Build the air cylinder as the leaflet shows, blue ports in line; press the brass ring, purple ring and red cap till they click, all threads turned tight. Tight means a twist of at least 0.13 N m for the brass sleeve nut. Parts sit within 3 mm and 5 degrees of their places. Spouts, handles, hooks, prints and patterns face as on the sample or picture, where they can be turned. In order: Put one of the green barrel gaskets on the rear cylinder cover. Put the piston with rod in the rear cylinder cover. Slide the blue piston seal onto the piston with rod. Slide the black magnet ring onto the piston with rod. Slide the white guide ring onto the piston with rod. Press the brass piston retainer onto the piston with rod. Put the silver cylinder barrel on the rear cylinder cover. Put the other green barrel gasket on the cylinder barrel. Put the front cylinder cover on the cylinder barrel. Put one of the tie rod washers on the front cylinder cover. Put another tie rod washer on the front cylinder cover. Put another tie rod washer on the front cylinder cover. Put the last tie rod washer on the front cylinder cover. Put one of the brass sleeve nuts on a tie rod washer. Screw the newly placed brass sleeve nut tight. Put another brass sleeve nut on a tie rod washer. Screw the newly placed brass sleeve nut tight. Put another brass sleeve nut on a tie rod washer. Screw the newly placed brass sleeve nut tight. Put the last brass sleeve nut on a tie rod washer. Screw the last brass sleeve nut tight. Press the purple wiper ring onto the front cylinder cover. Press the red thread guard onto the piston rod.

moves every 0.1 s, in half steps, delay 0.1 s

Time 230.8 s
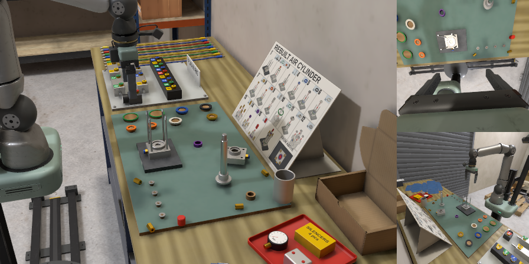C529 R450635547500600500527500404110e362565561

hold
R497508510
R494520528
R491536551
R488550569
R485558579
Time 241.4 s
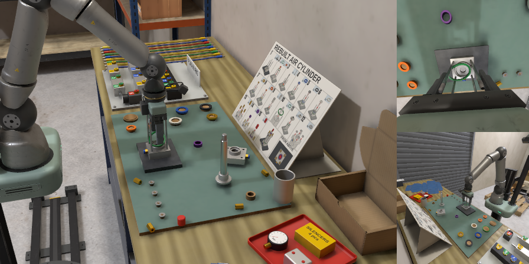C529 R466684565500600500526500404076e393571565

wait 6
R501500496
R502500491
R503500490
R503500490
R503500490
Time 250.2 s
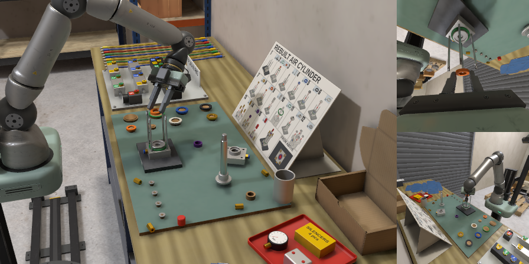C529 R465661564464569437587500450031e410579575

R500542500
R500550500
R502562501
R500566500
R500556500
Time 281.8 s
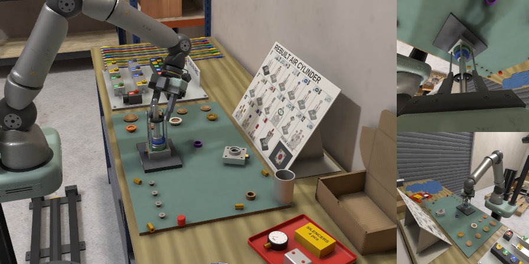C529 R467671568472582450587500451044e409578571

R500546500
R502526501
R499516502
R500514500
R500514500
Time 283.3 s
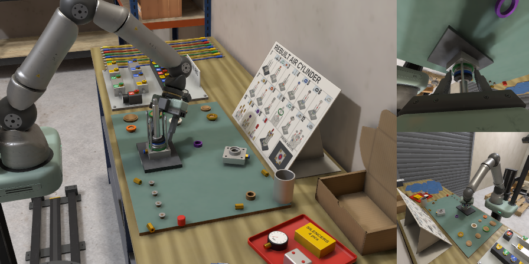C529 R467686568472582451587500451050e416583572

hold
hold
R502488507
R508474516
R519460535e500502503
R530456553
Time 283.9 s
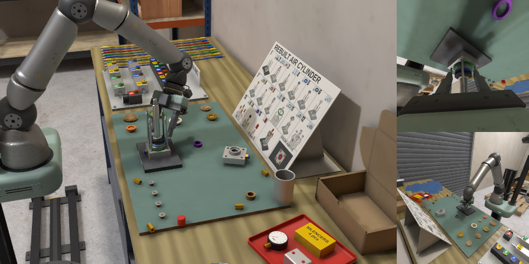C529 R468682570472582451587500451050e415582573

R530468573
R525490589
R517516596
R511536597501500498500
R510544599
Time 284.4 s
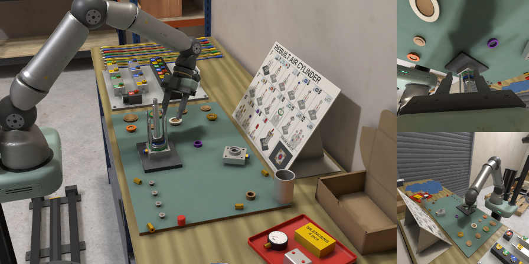C529 R475680593472582451587500451050e421588580

R509546600503500500510
R509546597
R508542592
R505534572
R504524551501500498500
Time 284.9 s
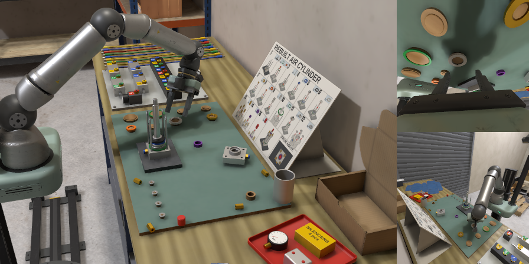C529 R477691620472583452587500451060e429603595

R502512524
R500504507
hold
hold
hold
hold
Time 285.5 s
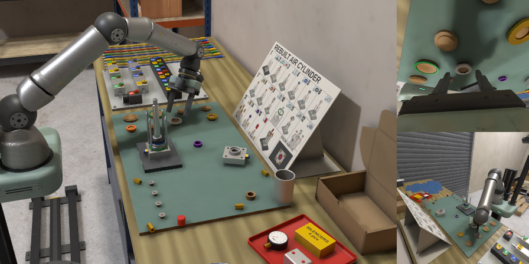C529 R478694624473583452587500451060e431607599

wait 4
R503516500
R503530500500500500497
R500532500
R500524500500500500497
R500512500
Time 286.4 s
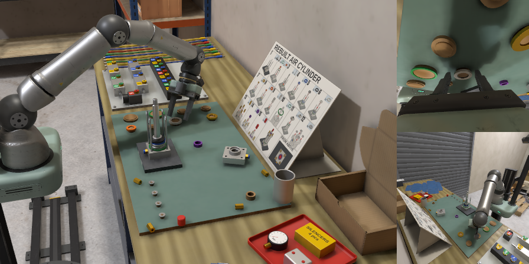C529 R478699624473583452587500451057e432609600

R500504500
hold
R500500500500500500497
R500500500500500500496
hold
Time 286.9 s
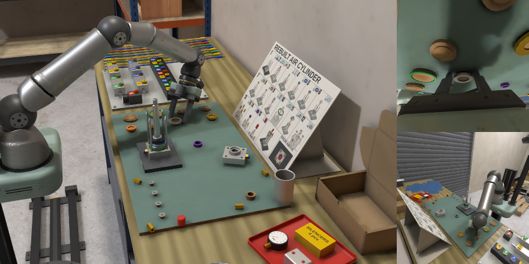C529 R478700624473583452587500451051e433610600

R500500500500500500497
hold
R500500500500500500497
hold
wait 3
R500490500
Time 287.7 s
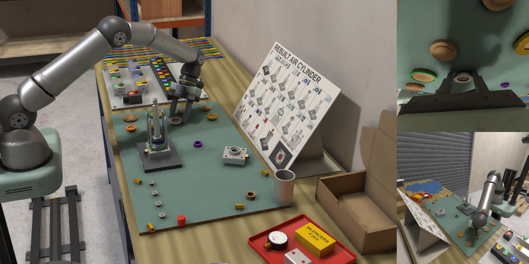C529 R478700624473583452587500451046e433610600

R500476500
R499456494
R498440486
R493426470
R491416453
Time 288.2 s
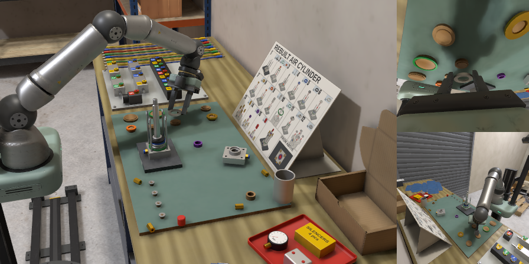C529 R478689622473583452587500451046e430605598

R490410444
R488408443
R490408444
R489410441
R487418435
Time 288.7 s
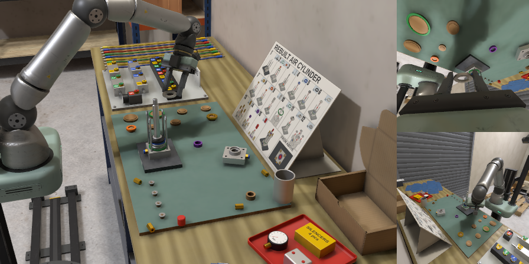C529 R475664607473584452587500451046e420590588

R486426426497500500500
R483444414
R482464405499500502500
R481484400
R481498400
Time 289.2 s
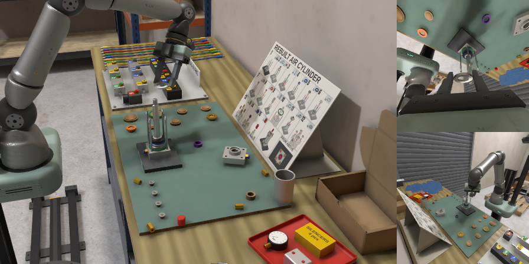C529 R470649583473583451587500451046e407578576

R485504421499500502500
R490504447
R495502474
hold
hold
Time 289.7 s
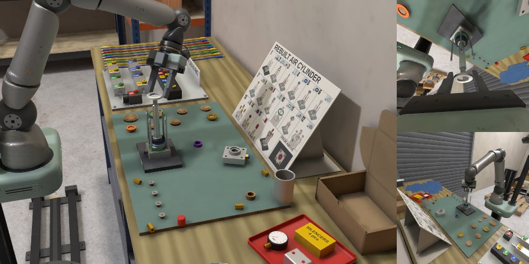C529 R467649568472583451587500451046e401574570

hold
hold
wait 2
R500508500498500499490
R500514500
R502522501
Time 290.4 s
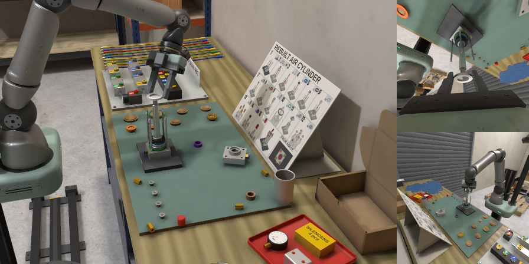C529 R467650568472582451587500451044e401574570

R502528501
R500532500
R500534500e515506494
R500538500502500501504
R501546498
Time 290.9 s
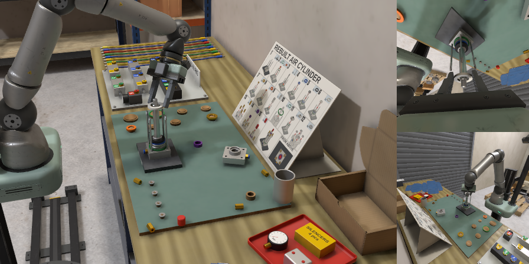C529 R467659568472582450587500451044e404575570

R500558500
R502568501
R500566500
R500560500
R499542502
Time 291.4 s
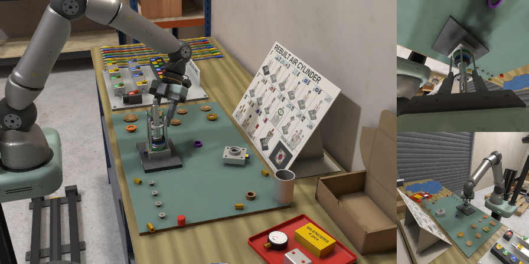C529 R467675568472582451587501451044e410579570

R500524500
R500514500
R500514500
R500514500
R500514500
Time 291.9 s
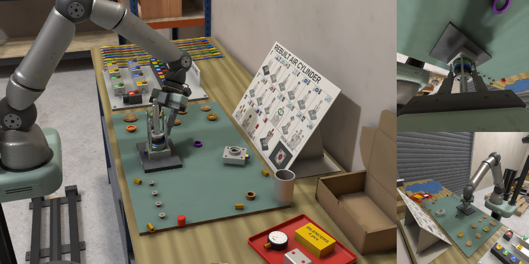C529 R467682568472582451587501451044e414581571

R500514500
R500512500
R500508500
hold
hold
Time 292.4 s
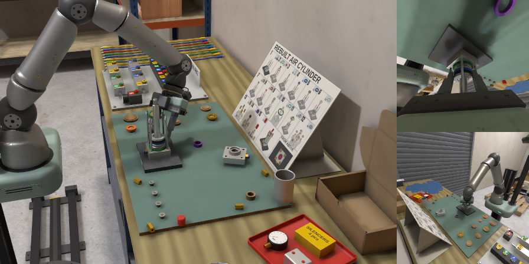C529 R467685568472582451587500451044e415582571

R500502500500500500510
R500502500500500500506
hold
hold
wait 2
R504488505
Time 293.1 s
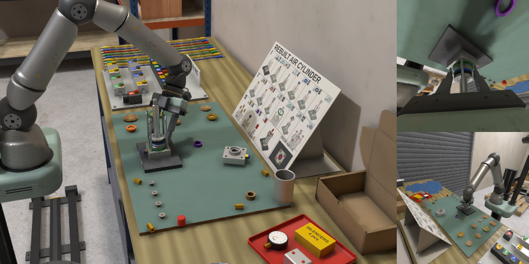C529 R467685568472582451587500451050e415583571

R507476513
R515466529
R526458548
R539462565500494500500
R546474575500486500500
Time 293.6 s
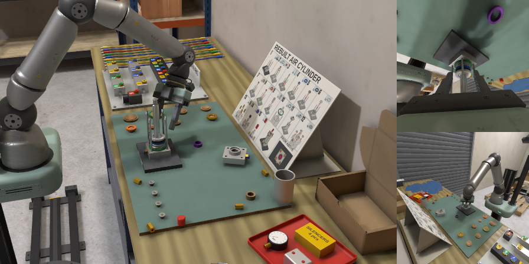C529 R471678574472582451587500451050e415583573

R549500578500478500500
R552524577500470500500
R556534578500466500500
R556534578500464497500
R553534579500464497500
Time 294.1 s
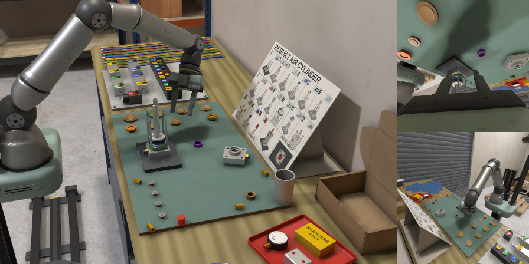C529 R485679596483582446596501472050e424593584

R555534580500464500504
R556534578500464500500
R554534577501464498500
R554532577501464498500
R552532573500466500500
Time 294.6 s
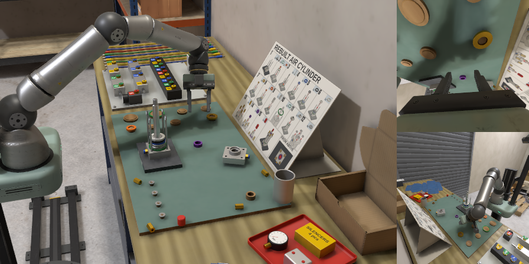C529 R500688618503582443600500506054e432608597

R541526559500474500500
R528516539501482498500
R514506518
R504502505
hold
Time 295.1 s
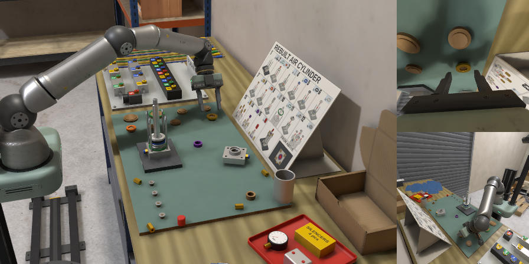C529 R509694631515583445596500526054e435619606

hold
R500500500
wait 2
R501516498
R501530498500498500497
R503532500
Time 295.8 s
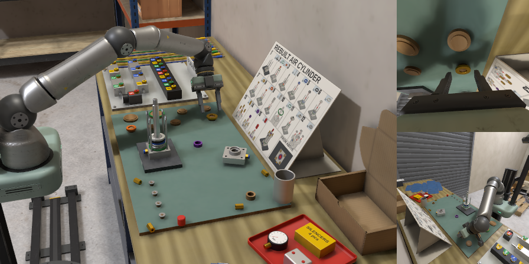C529 R509696631515583446596500526054e436620606

R500524500
R500514500500500500497
hold
hold
R500500500500500500497
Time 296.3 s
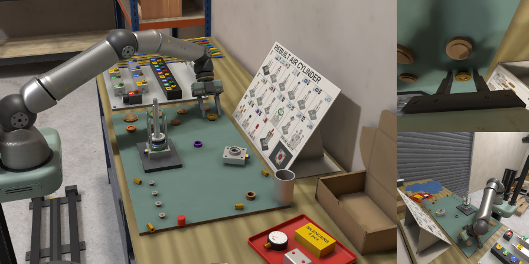C529 R510700631515583446596500527048e436622607

hold
R500500500500500500497
hold
R500500500500500500497
hold
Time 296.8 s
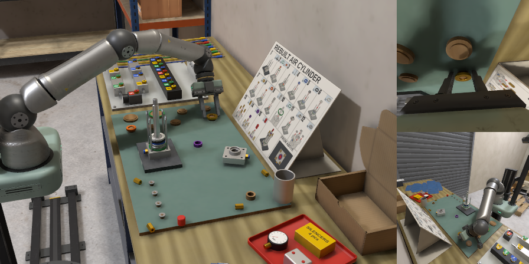C529 R510700631515583446596500527040e436622607

hold
hold
R500488500
R498474499500502500500
R495458494500504500500
R489446481500506500500
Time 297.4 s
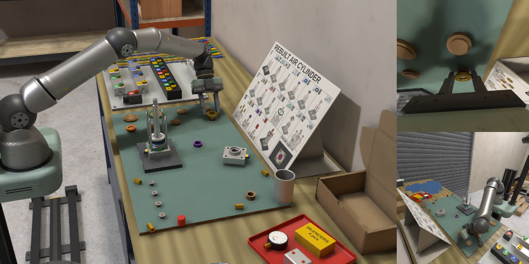C529 R509696631515583445596500526040e436621606

R475436461500514500500
R459434441500520500500e481430453
R454434432500524500500
R453434429500524500500
R453434429499526502500
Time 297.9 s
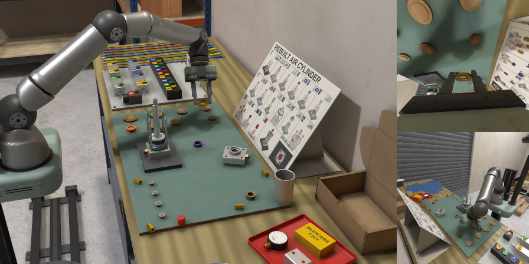C529 R500679617506583444599499510040e431605597

R452432428499526502500
R452432428500526500500
R451432430500526500500
R453436429499526502500
R452438428499526502500
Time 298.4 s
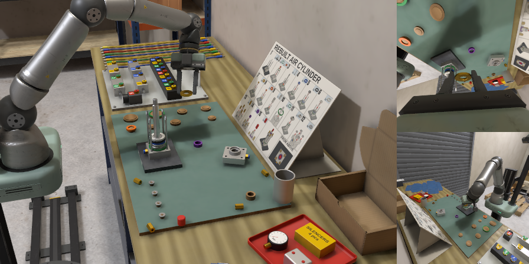C529 R487660597493583444599499486040e419588584

R448446423500526500500
R445456417500528500500
R443472416499530502500
R446486419500530503500
R457498434502524501500
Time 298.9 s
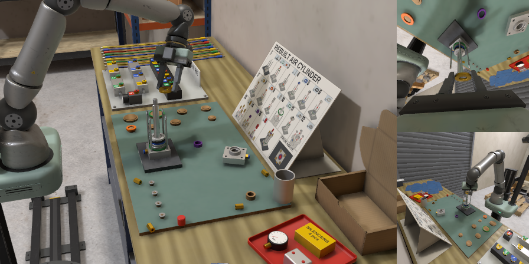C529 R472649575478582448592500460040e406577573

R470504454500516500500
R484504478499508502500
hold
hold
hold
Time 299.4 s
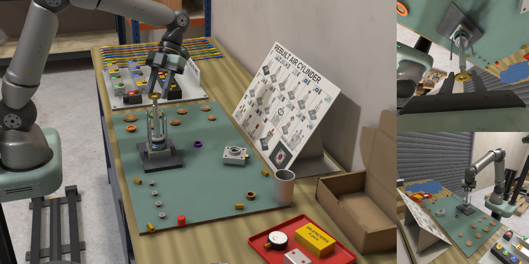C529 R466649567472583451587500451040e400574569

hold
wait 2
R500504500500500500490
R500512500
R500522500
R501530498
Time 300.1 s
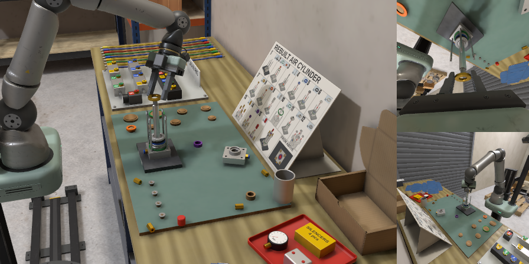C529 R466651567472582451587500451039e401574569

R500534500
R500534500
R500532500
R500534500
R500534500
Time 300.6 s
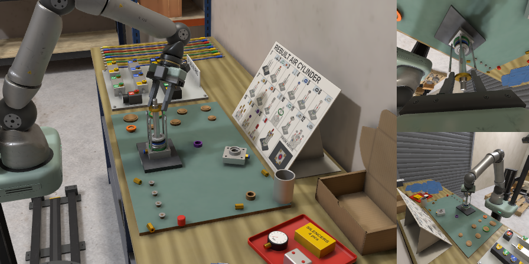C529 R466661567472582451587500451039e404575570

R500536500
R500546500
R502556501
R500552500
R499540502
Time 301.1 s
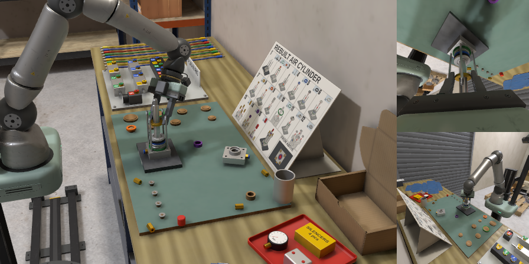C529 R466673567472582451587501451039e409578571

R499526502
R500518500
R500514500
R500514500
R500514500
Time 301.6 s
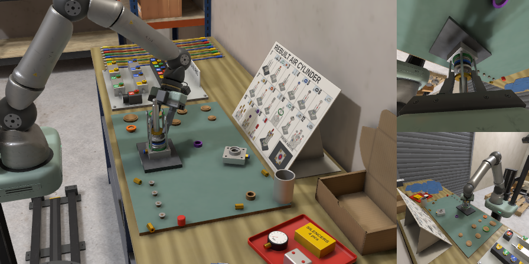C529 R466680567472582451587500451039e412580571

R500512500
R500508500
R500502500
hold
R500500500500500500510
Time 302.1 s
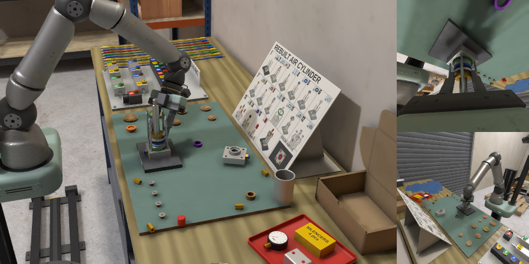C529 R466682567472582451587500451039e413581571

R500500500500500500505
hold
hold
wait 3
R500492500489500504500
R500484500479500511500
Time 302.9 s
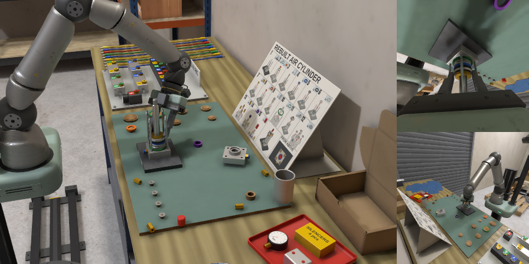C529 R466682567472582451587500451043e413581571

R500478500475500513500
R500478500477500513500
R502482501487500507500
hold
R500492503497500500500
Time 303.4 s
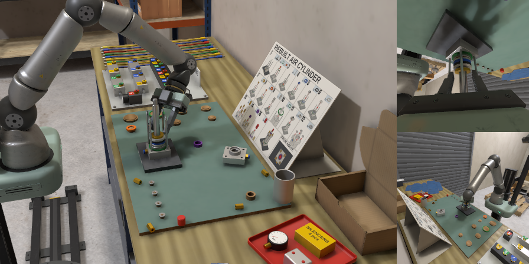C529 R466679566464570438587501451043e418585576

R502494501497500500481
hold
hold
hold
hold
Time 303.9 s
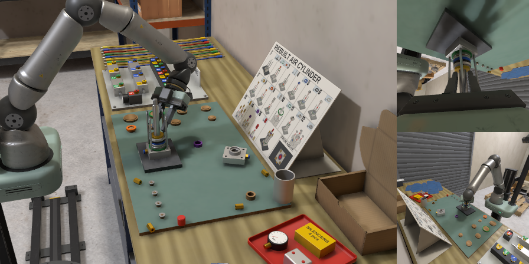C529 R466678567464569437587500451024e418585577

hold
R495502494
R491502488
R494504488
R498506493
hold
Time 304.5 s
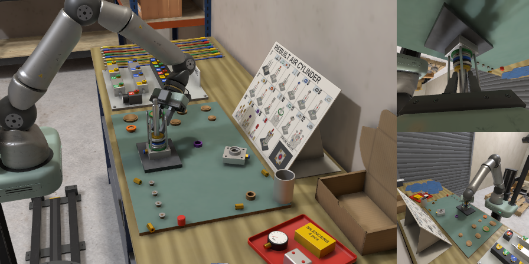C529 R465678565464569437587500451024e418585576

R498500499
hold
hold
R500506500
R500510500
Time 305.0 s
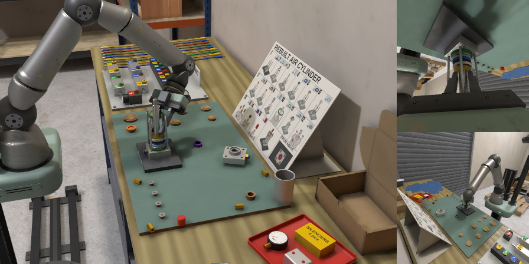C529 R465679564464569437587500451024e418585576

R500514500
R500518500
R500518500
hold
R500518500
hold
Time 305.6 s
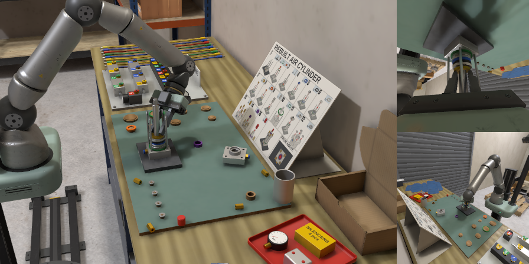C529 R465679564464568436587499451024e419585576

hold
R500522500
R500526500
R498526499
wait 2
R500514500
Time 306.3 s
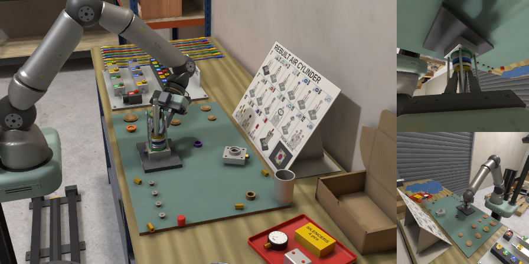C529 R465680564464568436587499451024e419586577

R500502503
R502490507
R507478513
R520466533
R529462555e511510511
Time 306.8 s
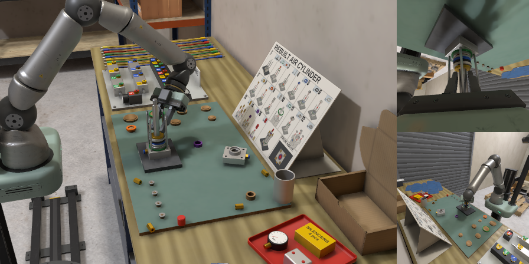C529 R466677566464569437587500451024e418585577

R525462572
R510468576
R471488574
R436512564
R421524558
